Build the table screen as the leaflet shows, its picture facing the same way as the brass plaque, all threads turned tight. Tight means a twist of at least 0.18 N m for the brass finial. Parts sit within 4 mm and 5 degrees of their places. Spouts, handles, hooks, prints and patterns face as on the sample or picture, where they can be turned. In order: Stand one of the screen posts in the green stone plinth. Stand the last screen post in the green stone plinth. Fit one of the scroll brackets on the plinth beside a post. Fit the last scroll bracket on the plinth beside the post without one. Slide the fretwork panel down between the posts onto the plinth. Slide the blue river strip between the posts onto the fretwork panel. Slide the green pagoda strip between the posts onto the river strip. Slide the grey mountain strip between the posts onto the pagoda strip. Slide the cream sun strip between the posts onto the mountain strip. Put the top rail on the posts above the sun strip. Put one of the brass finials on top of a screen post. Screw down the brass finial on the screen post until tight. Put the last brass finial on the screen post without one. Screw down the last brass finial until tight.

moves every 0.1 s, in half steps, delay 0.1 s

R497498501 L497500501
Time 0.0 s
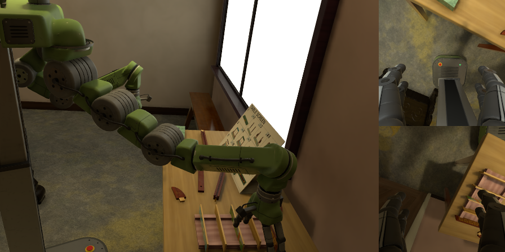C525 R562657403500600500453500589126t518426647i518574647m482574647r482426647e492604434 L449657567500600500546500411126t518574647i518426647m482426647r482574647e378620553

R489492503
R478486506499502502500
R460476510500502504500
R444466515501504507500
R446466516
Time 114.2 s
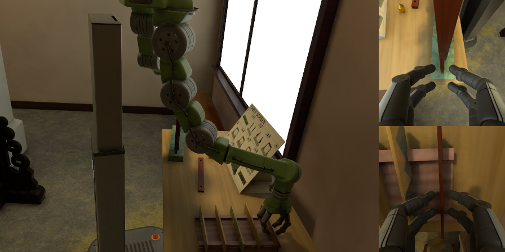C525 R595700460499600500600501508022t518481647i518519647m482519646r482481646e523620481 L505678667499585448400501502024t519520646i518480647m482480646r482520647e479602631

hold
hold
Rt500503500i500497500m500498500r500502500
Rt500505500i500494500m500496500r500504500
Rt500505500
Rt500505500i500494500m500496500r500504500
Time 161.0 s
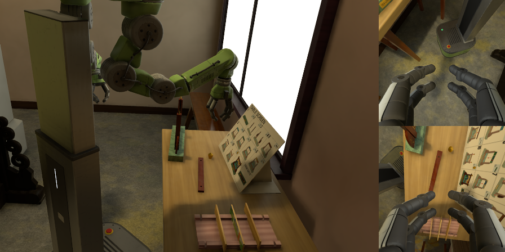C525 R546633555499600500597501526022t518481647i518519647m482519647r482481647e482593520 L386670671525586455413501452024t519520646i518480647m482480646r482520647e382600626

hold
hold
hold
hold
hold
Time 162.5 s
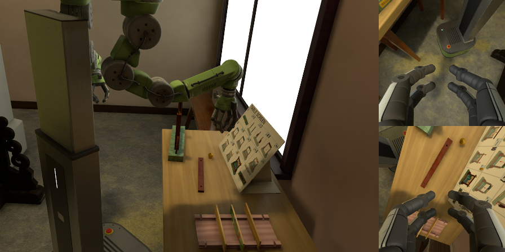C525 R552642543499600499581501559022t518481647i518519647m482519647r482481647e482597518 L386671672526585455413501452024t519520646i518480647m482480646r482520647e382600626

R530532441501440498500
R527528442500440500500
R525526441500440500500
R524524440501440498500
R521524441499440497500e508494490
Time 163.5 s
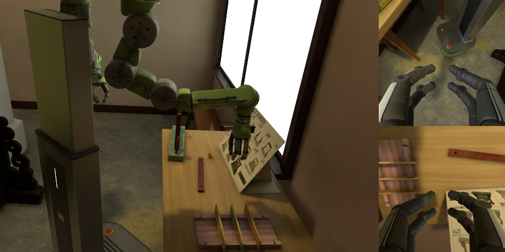C525 R564657513500600500485500599022t518481647i518519647m482519647r482481647e487596512 L386671672526585455413501452024t519520646i518480647m482480646r482520647e382599626

R507526442499438497500
R505528441499438497500
R503530440500440500500
R501530439500440500500
R499532440498440499500
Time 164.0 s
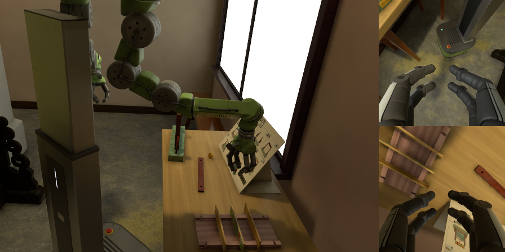C525 R566664498500600501435499576022t518481647i518519647m482519647r482481647e490596509 L386671672526585455413501452024t519520646i518480647m482480646r482520647e382600626

R498532437498440499500
R496536436500440500500
R493538433500440500500
R492540432498440499500
R490544431498442499500
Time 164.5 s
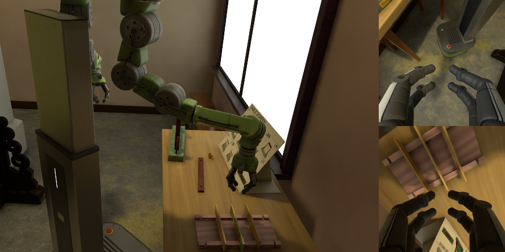C525 R565674482500600501405499531022t518481647i518519647m482519647r482481647e493597504 L386671672526585455413501452024t519520646i518480647m482480646r482520647e382600626

R487546432498446499500
R488542443498456499500
R492534461500470500500
R495530479500484500500
R498528492
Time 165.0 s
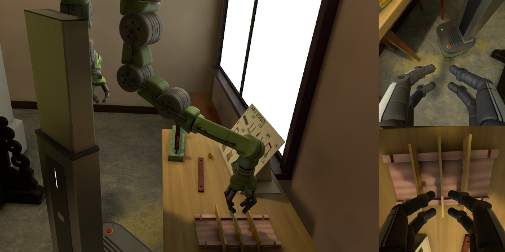C525 R563685468499600500400499493022t518481647i518519647m482519647r482481647e496599498 L386671671526585455413501452024t519520646i518480647m482480646r482520647e382600626

R498518499
hold
R498500499
hold
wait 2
R498512499499500497500
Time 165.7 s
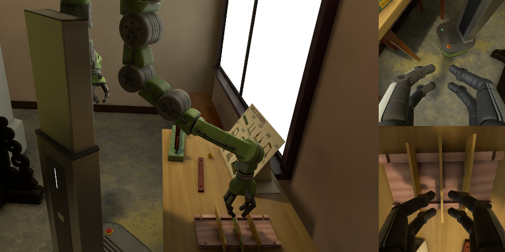C525 R563688467500600500400500492022t518481647i518519647m482519647r482481647e497600497 L386671672526585455413501452024t519520646i518480647m482480646r482520647e382600626

R499528497
R498542499
R501546498
R498540499
R501524498
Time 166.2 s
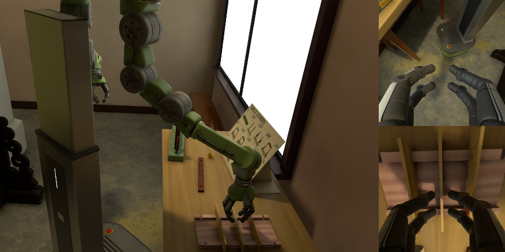C525 R563696467500600500400500492022t518481647i518519647m482519647r482481647e498602497 L386671672526585455413501452024t519520646i518480647m482480646r482520647e382600626

R498512499
hold
hold
hold
Rt500503500i500497500m500497500r500503500
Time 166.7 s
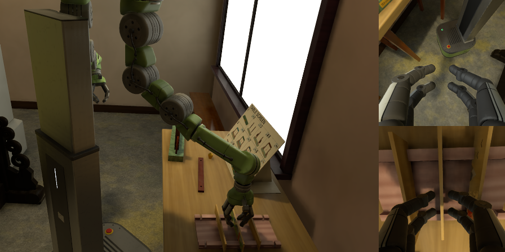C525 R563699467501600500400501492022t518481647i518519647m482519647r482481647e499603496 L386671672526585455413501452024t519520646i518480647m482480646r482520647e382600626

Rt500505500i500495500m500495500r500505500
Rt500505500i500495500m500495500
Rt500505500i500495500m500495500r500505500
Rt500505500i500495500m500495500r500505500
Rt500505500i500495500m500495500r500505500
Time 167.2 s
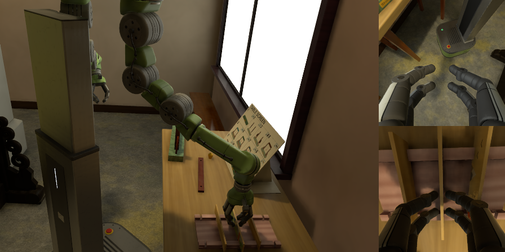C525 R563699467501600500400501492010t518487647i518513647m482513647r482487647e499603496 L386671672526585455413501452024t519520646i518480647m482480646r482520647e382600626

Rt500505500i500495500m500495500r500505500
Rt500505500i500495500m500495500r500505500
Rt500501500i500499500m500499500r500501500
Rt500507496i500490495m500490495r500509495
Rt500513493i500480490m500481490r500518490
Rt500518491i500475486m500475486r500524487
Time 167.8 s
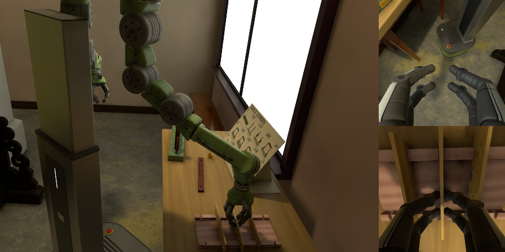C525 R563699467501600500400501492002t518491647i518510647m482509647r482491647e499603496 L386671672526585455413501452024t519520646i518480647m482480646r482520647e382600626

Rt500517491m500476487
hold
Rr500522488
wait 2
R499482497
R498466499
R500458504
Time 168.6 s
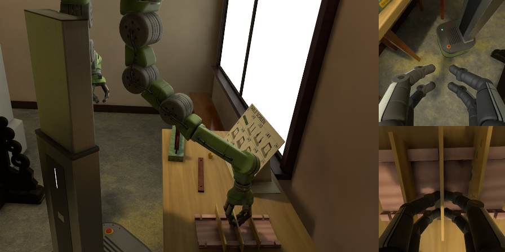C525 R563698467501600500400501491000t518493646i518509646m482508646r482492646e499603496 L386671672526586455413501452024t519520646i518480647m482480646r482520647e382600626

R500458513
R500456537
R499454564500502500500
R497450585
R498448592
